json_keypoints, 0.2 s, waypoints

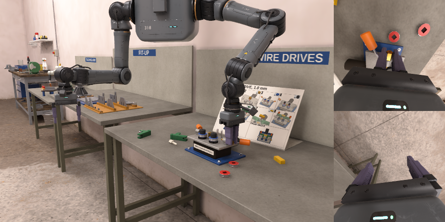R 407 -366 137, 4 1 -100, 65 -76 2, 94. L 392 388 93, 1 1 -100, 79 -61 0, 19. Base. Camera 1463 452 442, -93 -29 -21, -29 96 -1
{"right": {"points": [402.8, -367.2, 256.9, 370.1, -323.0, 136.0, 444.6, -409.2, 138.0]}, "left": {"points": [390.6, 387.3, 213.1, 407.1, 376.6, 93.1, 376.4, 400.4, 93.1]}, "base": [0.0, 0.0, 0.000]}

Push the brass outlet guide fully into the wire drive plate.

{"right": {"points": [402.6, -367.7, 257.0, 369.9, -323.5, 136.1, 444.4, -409.7, 138.1]}, "left": {"points": [390.0, 385.9, 213.0, 412.2, 370.1, 93.0, 369.7, 403.2, 92.9]}, "base": [0.0, -0.3, 0.000]}
